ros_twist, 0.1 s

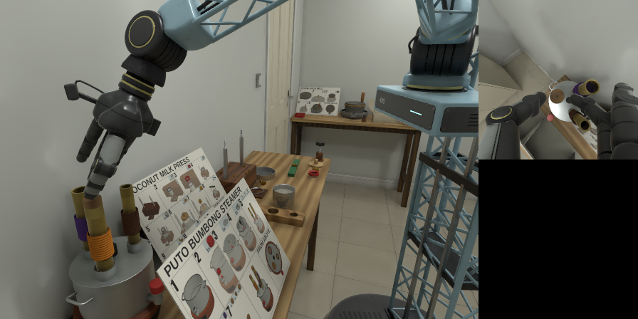R 877 398 385, 45 22 -86, 42 -91 0, 43, tips 0 -34 176, 30 108 170, 0 32 178, -30 106 170. Base. Camera 581 897 605, 4 -94 -34, -100 -4 -1

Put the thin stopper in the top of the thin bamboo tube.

twist: {linear: {x: -0.065, y: -0.116, z: -0.001}, angular: {x: 0.08, y: 0.09, z: -0.69}}
gripper: {position: 0.045}
thumb: {thumb_x: 0.000, thumb_y: 0.000, thumb_z: 0.000}
index: {index_x: 0.000, index_y: 0.000, index_z: 0.000}
middle: {middle_x: 0.000, middle_y: 0.000, middle_z: 0.000}
ring: {ring_x: 0.000, ring_y: 0.049, ring_z: -0.038}
cmd_vel: {linear: {x: 0.000, y: 0.000}, angular: {z: 0.00}}
